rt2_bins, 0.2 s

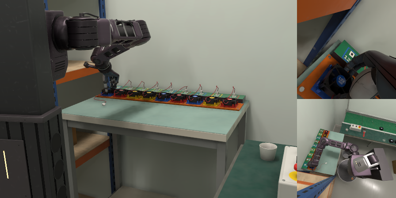R 573 -57 34, 0 1 -100, 98 -21 0, 43, tips 12 10 105, 19 66 105, 5 66 105, -9 36 47, -18 35 43. Base. Camera -884 -584 379, 94 22 -25, 22 -98 -3

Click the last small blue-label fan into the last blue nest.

0 127 128 123 128 128 128 164 128 128 128 128 128 128 128 128 128 128 128 128 128 128 128 128 128 128
